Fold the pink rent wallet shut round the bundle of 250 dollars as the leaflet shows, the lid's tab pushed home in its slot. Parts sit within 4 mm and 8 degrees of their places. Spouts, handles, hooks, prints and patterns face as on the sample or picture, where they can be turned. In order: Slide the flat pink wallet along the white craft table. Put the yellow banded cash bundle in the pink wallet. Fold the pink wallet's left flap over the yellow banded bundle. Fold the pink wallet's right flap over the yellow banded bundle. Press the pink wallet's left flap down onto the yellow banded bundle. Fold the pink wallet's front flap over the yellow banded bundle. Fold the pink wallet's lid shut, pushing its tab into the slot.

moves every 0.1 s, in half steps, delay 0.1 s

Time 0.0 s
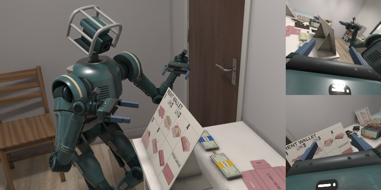C524 R484638518597507475475504403110e398701534 L531643631471507404405486528110e512703702

hold
R500496500 L500496500
R500488500e500488500 L500488500e500488500
R500478500e498476501 L500476500e497476500
R500466500e498466501 L500466500e497466500
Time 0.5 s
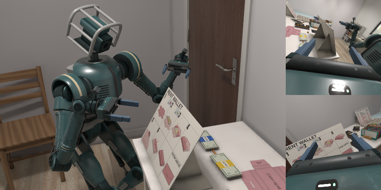C524 R484635518597508475475504403110e398698534 L531640631471507404405486528110e512700702

R500456500e502458496 L500458500e503458500
R500450500e504452492 L500450500e508454501
R500454500e504454495 L500452500e506456501
R500458500e502458499 L500458500e500458500
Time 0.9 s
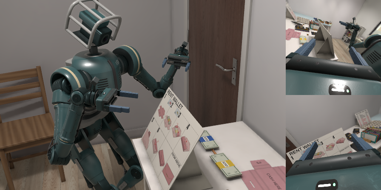C524 R484625518597508475475504403110e399688532 L531630631471507404405486528110e513691703

R500460500e498460501 L500460500e498460501
R500460500e498460501 L500460500e500460500
R500460500e500460500 L500460500e500460500
R500458500e502460499 L500460500e500460500
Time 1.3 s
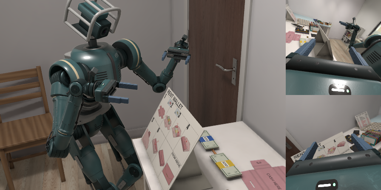C524 R484614518597508475475504403110e399679532 L531620631471507404405486528110e513681703

R500462500e500462503 L500462500e497462500
R500460500e498460501 L500460500e500460500
R500460500e500460500 L500460500e500460500
R500462500e500462500 L500460500e500462500
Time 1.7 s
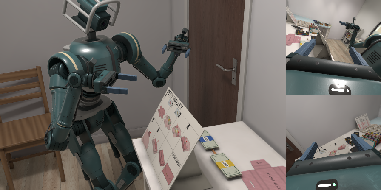C524 R484606518597507475475504403110e399670532 L531612631471507404405486528110e513672703

R500462500e500462500 L500462500e500462500
R500462500e498462501 L500464500e497462500
R500460500e498460501 L500460500e499460498
R500464500e498462504 L500462500e497462500
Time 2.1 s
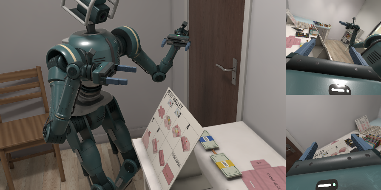C524 R484598518597508475475504403110e399661532 L531603631471507404405486528110e513664703

R500472500e495470511 L500472500e490466500
R500482500e495480511 L500484500e490478500
hold
hold
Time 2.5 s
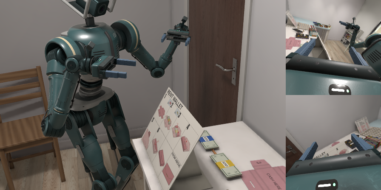C524 R484594518597508475475504403110e398657534 L531599631471507404405486528110e511659703

hold
hold
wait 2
R501498502500498500500
R503496508500496500500
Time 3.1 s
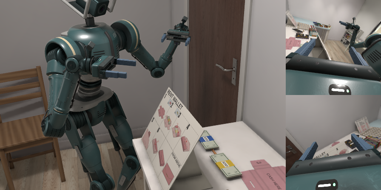C524 R484594518597508475475504403110e398657534 L531599631471507404405486528110e512659703

R505494514500492497500e496496495
R510490520502488496500e493492490
R512484526501484494500e493488488
R514478537500480493500e497486485
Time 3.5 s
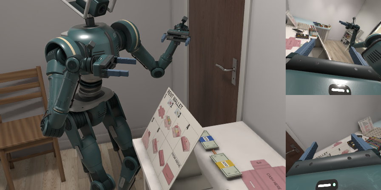C524 R486591522599505484484505401110e397655532 L531599631471507404405486528110e512659703

R515474548499474491500e497482482
R517466557497470490500e497478480
R517462564499468488500e500472476
R513458569501464487500e498470474
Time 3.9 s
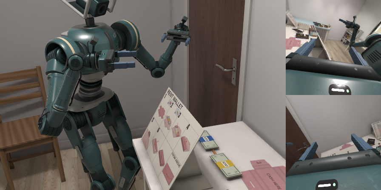C524 R489585532600498503503504400110e396650527 L531599631471507404405486528110e512659703

R507454571502462486500e497468472
R500452572505462484500e496464474
R496450570509462486500e494462472
R493448562515464487500e493456470
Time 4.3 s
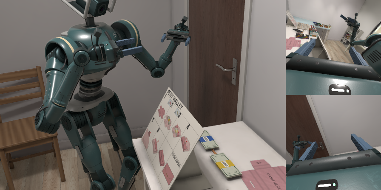C524 R490575548594487530531506405110e396642521 L531599631471507404405486528110e512659703

R489446550519466486500e490454473
R489444535523470488500e487454475
R488440521529474489500e485450476
R491440504536480491500e483450480
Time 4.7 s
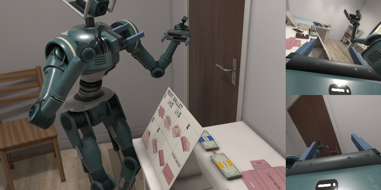C524 R488561558581469549556518419110e393631515 L531599631471507404405486528110e512659703

R497440485540486493500e480450483
R503442463544494495500e477448485
R509448441549502499500e473448487
R517454421550510501500e473446490
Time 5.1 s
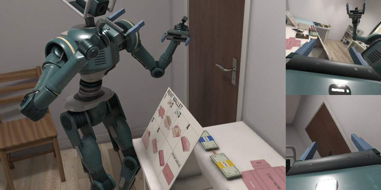C524 R488550552577453542561538430110e388619512 L531599631471507404405486528110e512659703

R524464411542524499500
R528480406531536502500e478446494
R524494401525544504500
R519510387524550510500
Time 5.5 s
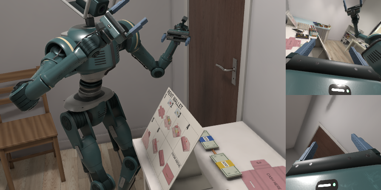C524 R493543532583445511546558433110e383608510 L531599631471507404405486528110e512659703

R506524376523556515500
R493540369523560521500
R478554365522560526500e471464508 Le498500501
R461568365522560531500e467466512 Le498500501
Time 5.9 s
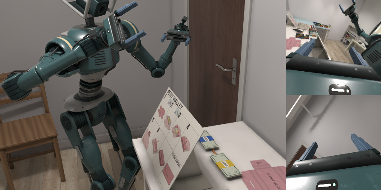C524 R494550504584459465508573432110e377599511 L531599631471507404405486528110e512659703

R443576371524560532500e468474514
R430588380526558536500e472482513
R417594393527554540500e469486515
R407598410529550540500e471492514
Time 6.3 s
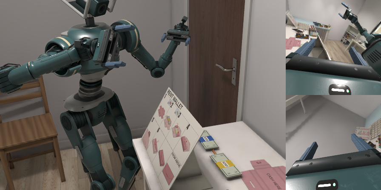C524 R477571474563493422455578457110e370594514 L531599631471507404405486528110e512659703

R401600429532546541500e473494514
R401602446532540541500e475500513
R403598462532534541500e476502515 L500500500
R407592478533530538500e479502513
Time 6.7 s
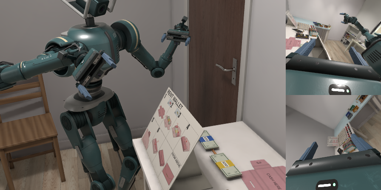C524 R457591462536525410427567490110e364594517 L531599631471507404405486528110e512659703

R412584492533526535500
R421578501534522532500
R430570509531516529500
R439560515528512524500
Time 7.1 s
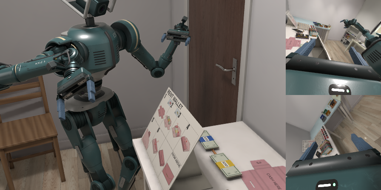C524 R436610462507556418412542521110e360596519 L531599631471507404405486528110e512659703

R449552518525510521500
R457542516523508518500
R466534515521506515500
R475524513515504511500
